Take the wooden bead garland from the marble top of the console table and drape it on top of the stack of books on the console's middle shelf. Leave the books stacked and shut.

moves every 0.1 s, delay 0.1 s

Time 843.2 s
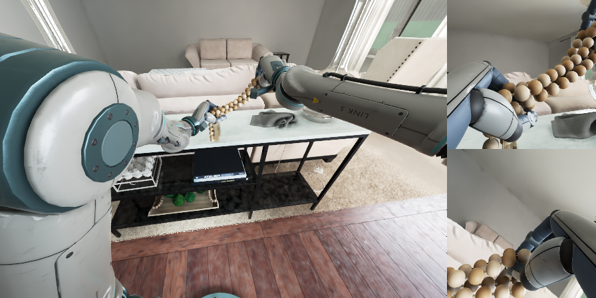C538 R532534389489561578492421561000t523540622i521553620m504552621r488552618l474554607e582527262 L501563382573548549509564424000t521461622i521446621m505449621r488448617l474447607e474510273

R501527485499498499500 L484505482508502515500
R500531485498498499500 L484509482508502515500
R499537485498498500500 L486515482508502515500
R498544484499498500500e521520502 L488521482507502514500
R498549484499498500500e521524504 L490524482507502513500
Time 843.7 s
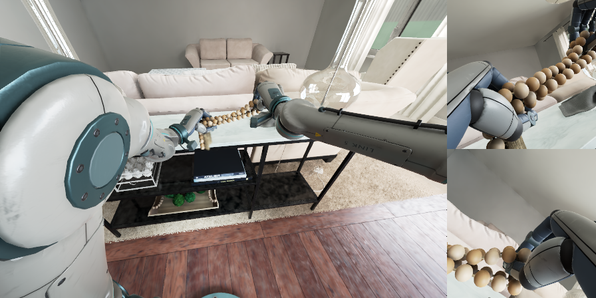C538 R531551380486563577489422562000t526540622i521553620m504552621r488552618l474554607e592532260 L493569373559559555486575435000t522460622i521445621m505449621r488448617l474447607e475509267

R498549484498498499500e517523504 L491526482507502513500e492498504
R496551483498498499500 L490528481507502513500e487497505
R496547484 L491526482506502512500e493500506
R499538488499499500500 L494520486505502510500
R501527492 L496513490503501507500
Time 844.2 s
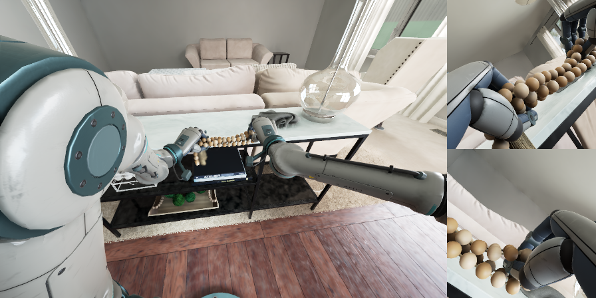C538 R528576371484564575487423562000t526540622i521553620m504552621r488552618l474554607e601544262 L488583364546564562467577445000t522460622i521445621m505449621r488448617l474447607e474509269

R501513497 L497506495501501503500
R502504500500500499500
hold
L499499501500500499500
hold
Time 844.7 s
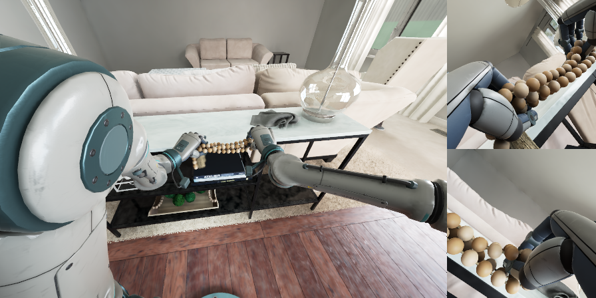C538 R527581369483564575486423562000t526540622i521553621m504552621r488552618l474554607e602547263 L487585362543565563463576447000t522460622i521445621m505449621r488448617l474447607e475510270

hold
hold
hold
R503502502 L499501500
R503507502e500506500 L499506500e499506501
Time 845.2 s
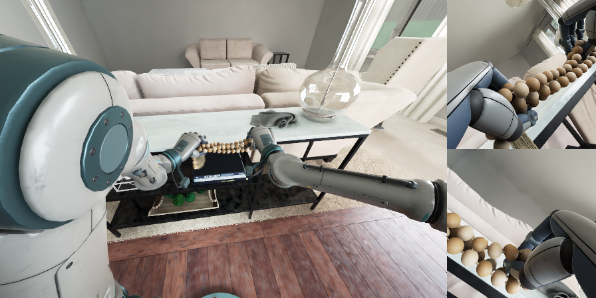C538 R527581370483564575486423562000t526541621i521553621m504552621r488552618l474554607e602547263 L487585362544564563463577448000t522460622i521445621m505449621r488448617l474447607e474510270

R503514502e500513500 L499513500e500513500
R503520502e500519500 L499519501e499519501
R503525502e500522501 L499523501e498521504
R502527502e501524501 L499524500e498522505
R502524502e501522501 L499522500e499521502
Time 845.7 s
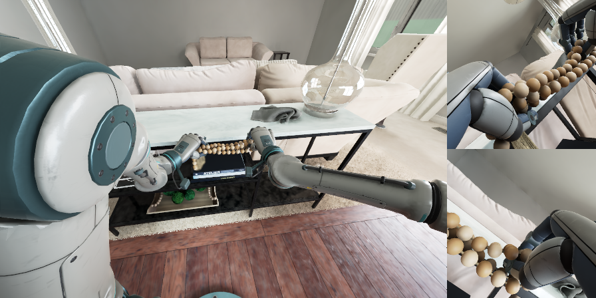C538 R527582370483564575487423563000t526541621i521553621m504552621r488552618l474554607e602546263 L487587362544564563463577448000t522460622i521445621m505449621r488448617l474447607e474509271

R503520501e500520499 L499519500e499520500
R503520501e501520499 L499519500e499520500
R503521502e500521499 L499519501e499520500
R503520502e500520500 L500519501e499520500
R502521501e500520500 L499520500e499520501
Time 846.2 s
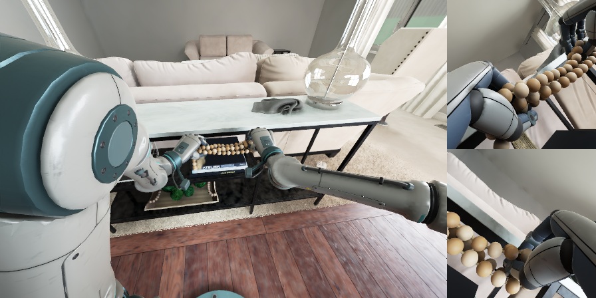C538 R527583370483564575487423563000t526541621i521553621m504552621r488552618l474554607e602547263 L487587362544564563463577448000t522460622i521445621m505449621r488448617l474447607e474509272

R502520501e500520500 L499519500e499520500
R502521502e500521500 L499520500e499521500
R503521502e500521499 L500519500e499521499
R503519502e500519499 L500517500e500520498
R503514501e500517498 L499513501e500519494
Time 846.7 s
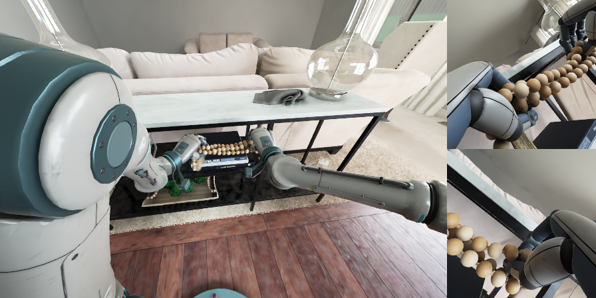C538 R527583370483564575487423563000t526541622i521553621m504552621r488552618l474554607e602547263 L487587362544564563463577448000t522460622i521445621m505449621r488448617l474447607e474509272

R502507501e500510498 L499507501e499512495
L499501500e499504498
hold
hold
hold
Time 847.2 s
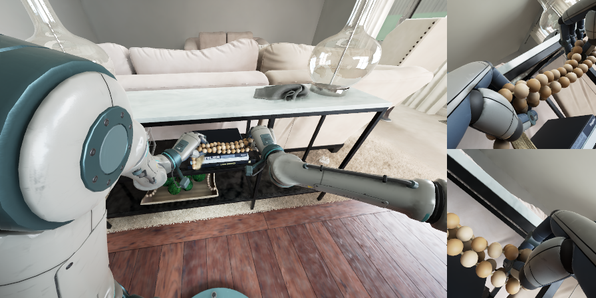C538 R527581370483564575486423562000t526540622i521553621m504552621r488552618l474554607e602547263 L487585362544564563463577448000t522460622i521445621m505449621r488448617l474447607e475510270

hold
hold
R504516503501501500500 L499510501501497498500
R506531505503503500500 L498521503503493497500
R505538509504504500500 L497526509504491497500
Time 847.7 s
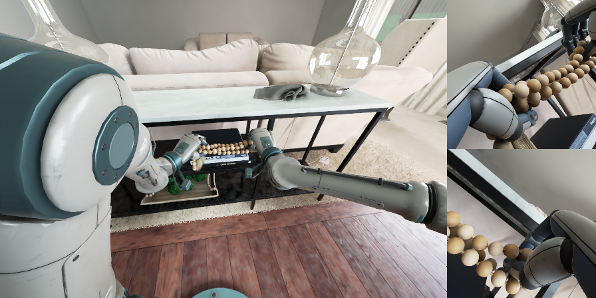C538 R528585370483563576487422562000t526541621i521553621m504552621r488552618l474554607e602548264 L487588363543563565465578448000t522460622i521445621m505449621r488448617l474447607e475510272

R502535513505503500500 L496525514505490497500
R499524521504502499500e490523519 L494517526503490497500
R498514530 L493509537501491498500
R498506536 L492503544501493499500
R498503537500501500500 L492501546500493499500
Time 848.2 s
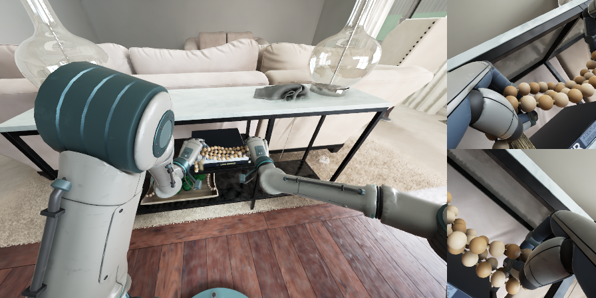C538 R527597380486558580490419557000t526541621i521553621m504552621r488552618l474554607e598559273 L485597376533557575477582447000t522460622i521445621m505449621r488448617l474447607e476517287

R497502538 L492501548500493500500
R496502538 L492500548500493500500
R497501537 L492500547500493499500
R497501537 L492500547500492499500
R497501538501500499500e474519514 L492500547500492499500
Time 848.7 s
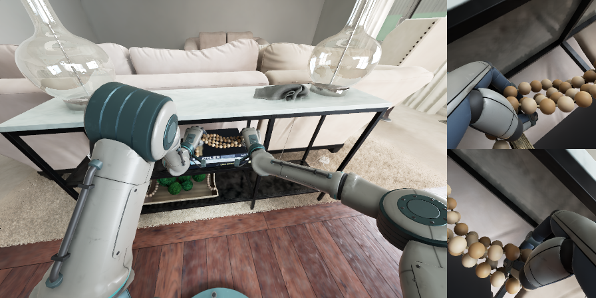C538 R524597400486558580491419557000t526541621i521554621m504552621r488552618l474554607e586564282 L481597401524557578484582445000t522460622i521445621m505449621r488448617l474447607e473524298

R496502537 L493501547500493499500
R494505537 L499504545500494499500
R492507536 L504507541500495500500
R492508526 L508508530
R493506517 L509507520
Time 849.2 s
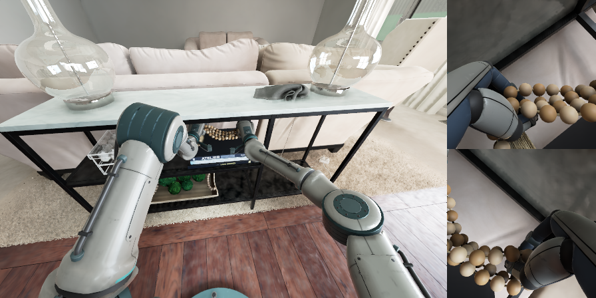C538 R521600419486558580490419557000t524541621i521554621m505552621r488552618l474554607e568575289 L480600424515557580489582444000t522460622i521446621m505449621r488448617l474447607e471535309

R496503508 L506503509
hold
L501499500
hold
hold
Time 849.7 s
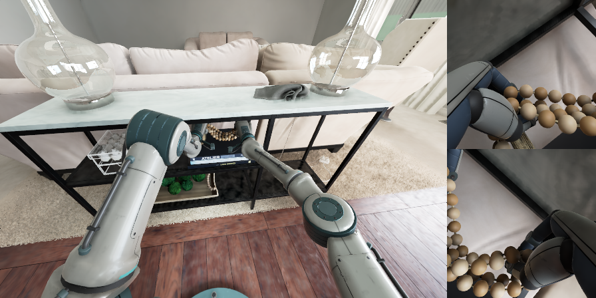C538 R520601422487558580490418557000t523541621i521554621m505552621r488552618l474554607e559580291 L482601428515557581490582444000t522460622i521446621m505449621r488448617l474447607e472539311

hold
hold
hold
hold
hold
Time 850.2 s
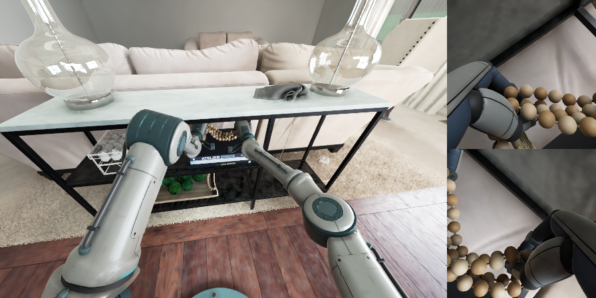C538 R520601422487558580490418557000t523541621i521554621m505552621r488552618l474554607e559580291 L482601428515557581490582444000t522460622i521446621m505449621r488448617l474447607e472540311

hold
Ri500499500
Rt497491503i501513502m499506502r500501500
Rt495468506i501542500m499530504r499512503l498507501
Rt492441497i501565487m499558496r498546501l494528500
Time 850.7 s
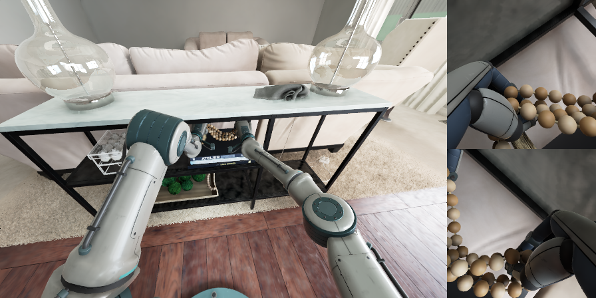C538 R520601422487558580490418557007t522536623i521561623m504556622r488553618l474554607e559580291 L482601428515557581490582444000t522460622i521446621m505449621r488448617l474447607e472540311

Rt496436483i499558478m500563485r499566490l491550489
Rt496454480m501547481r501564478l496555475
Rt498476484i499513488l499539474
R500501500t498488488i500506493m500511491l500520481
Rt499493490l502507492
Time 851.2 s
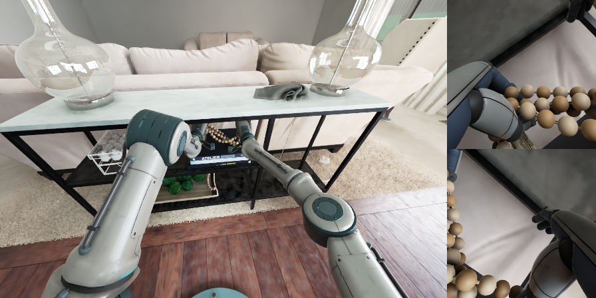C538 R519601423487558581490418557093t516466609i521628602m504628606r488630601l467618585e559580291 L482601428515557581490582444000t522461622i521446621m505449621r488448617l474447607e472540312

Rt498495492l502504494
Rt498495493
Rm500501500 Lt499498500i500499500m500499500
Rt500494492 Lt498514504i500480502m499488502r499496501l500499500
Lt495540503i501451497m498461502r498480504l496487502
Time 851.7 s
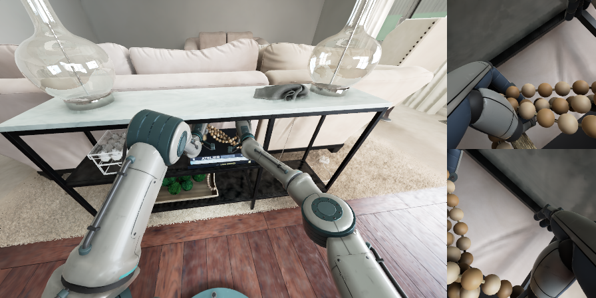C538 R519601423487558580491418557093t514465606i521631599m504632603r488632599l468624577e559580291 L482601428515557581490582444000t522461622i521444621m505448621r488448618l474447607e472540311

Lt495562492i500435483m499436492r498446498l492464498
Rt502494492 Lt495558482i499446475m500439483r499435487l493444483
Lt497536483i499472482m501458480r501446481l498447472
Rt504494492 Lt498518486i499493493r502472484l500466473
Rt504494493 Li500496496l501485484
